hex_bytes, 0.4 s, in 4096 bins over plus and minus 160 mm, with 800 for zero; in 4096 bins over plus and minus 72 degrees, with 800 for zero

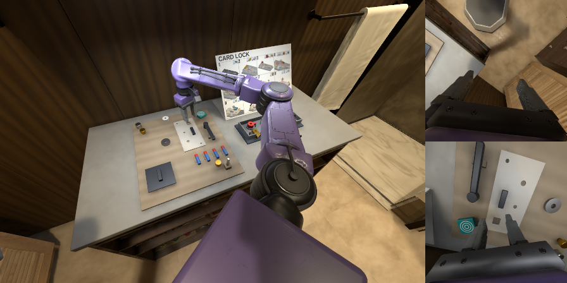R -105 476 562, 2 100 -3, -68 0 -74, 41. L -400 321 -14, 0 100 0, -60 0 -80, 94. Base. Head -53 49. Camera 549, 0 76 65, 100 0 0

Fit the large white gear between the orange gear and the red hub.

3BBA498C57FE7EE9F790B800800800800800800000800800800800800
